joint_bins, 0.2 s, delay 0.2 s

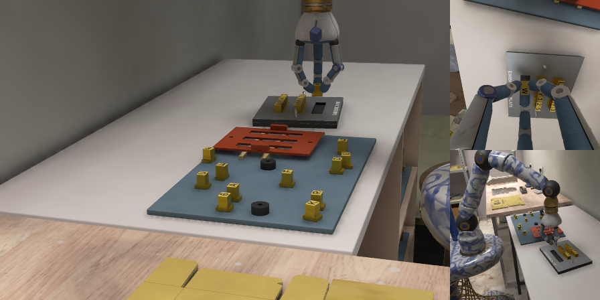R joints 8 22 -25 100 11 60 -16, 459 -203 76, -1 1 -100, 94 -34 -1, 12, tips 0 -15 146, 13 7 146, -11 6 145. Torso joints 461. Base. Camera 165 1185 395, 32 -90 -31, -94 -33 -3

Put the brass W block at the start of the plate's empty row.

128 129 128 128 128 127 128 0 128 128 128 128 128 128 128 128 128 128 128 128 128
